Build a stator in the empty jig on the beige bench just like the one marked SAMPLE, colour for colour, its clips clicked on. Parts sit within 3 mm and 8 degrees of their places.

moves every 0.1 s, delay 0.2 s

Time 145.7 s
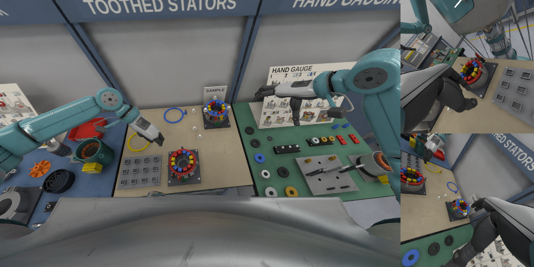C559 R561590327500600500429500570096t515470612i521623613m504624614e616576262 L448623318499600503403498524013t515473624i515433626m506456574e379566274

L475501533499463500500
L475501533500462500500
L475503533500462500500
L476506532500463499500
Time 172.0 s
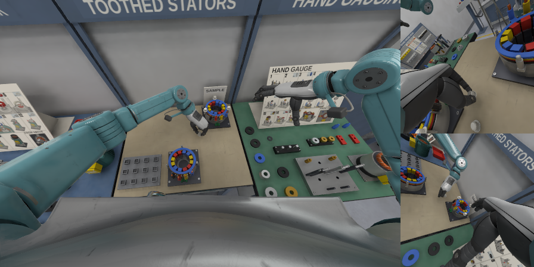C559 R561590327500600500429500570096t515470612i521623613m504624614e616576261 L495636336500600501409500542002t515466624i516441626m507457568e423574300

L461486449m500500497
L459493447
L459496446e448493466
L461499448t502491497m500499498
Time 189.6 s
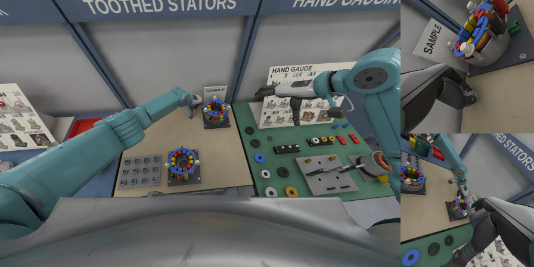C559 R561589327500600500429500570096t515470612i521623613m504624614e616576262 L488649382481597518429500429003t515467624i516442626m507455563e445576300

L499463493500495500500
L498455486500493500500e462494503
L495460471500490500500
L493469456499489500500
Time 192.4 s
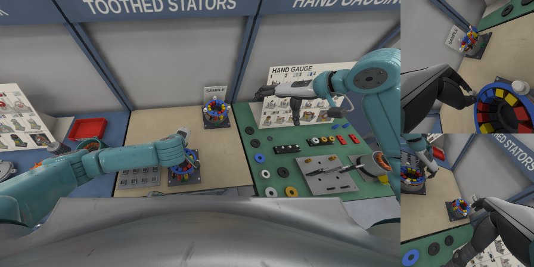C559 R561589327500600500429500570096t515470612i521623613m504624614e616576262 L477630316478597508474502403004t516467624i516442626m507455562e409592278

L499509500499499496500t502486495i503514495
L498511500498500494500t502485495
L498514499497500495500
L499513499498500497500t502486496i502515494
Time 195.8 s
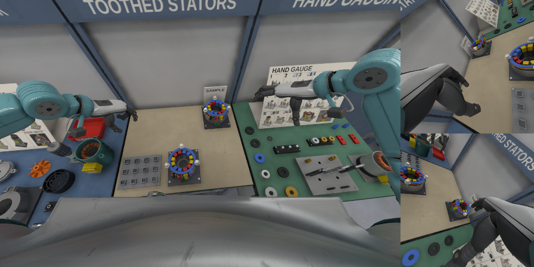C559 R561590327500600500429500570096t515470612i521623613m504624614e616576262 L428604325500600500436500423033t515487625i515420625m506457574e364548253

hold
hold
hold
hold
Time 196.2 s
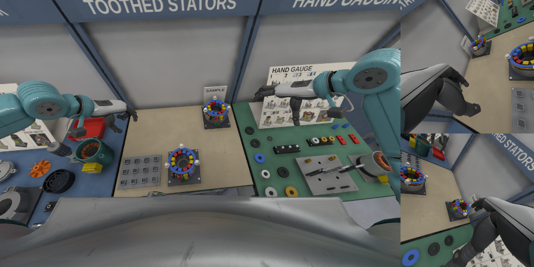C559 R561590327500600500429500570096t515470612i521623613m504624614e616576262 L428605325500600500436500423033t515487625i515420625m506457574e364548253

hold
hold
hold
hold
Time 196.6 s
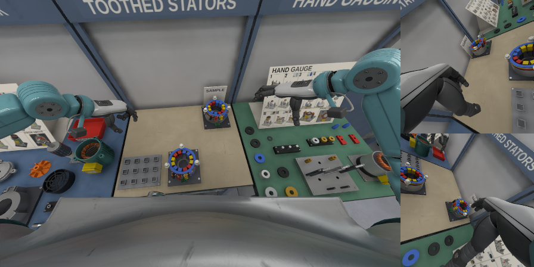C559 R561590327500600500429500570096t515470612i521623613m504624614e616576262 L428605325500600500436500423033t515487625i515420625m506457574e365548253

done
